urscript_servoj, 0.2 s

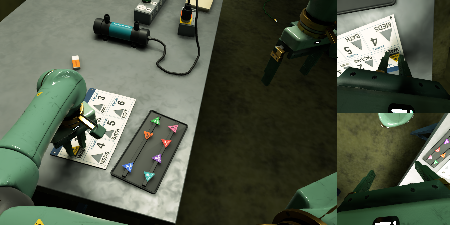R joints 116 34 -89 114 -110 115 -138, 408 -114 241, 0 0 -100, 0 100 0, 110. L joints 84 58 -88 87 112 -95 81, 518 375 26, 0 0 -100, -38 93 0, 25. Torso joints 306. Camera 92 387 647, 55 -35 -76, -41 -91 12
servoj([2.0275, 0.5946, -1.5489, 1.9908, -1.9254, 2.0154, -2.4013]) # right
rq_move(0) # right
servoj([1.4733, 1.0092, -1.5389, 1.5232, 1.9461, -1.6634, 1.4108]) # left
rq_move(196) # left
set_torso([0.306])

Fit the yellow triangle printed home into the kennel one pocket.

servoj([1.4632, 1.0094, -1.5387, 1.5200, 1.9357, -1.6504, 1.4037]) # left
rq_move(199) # left
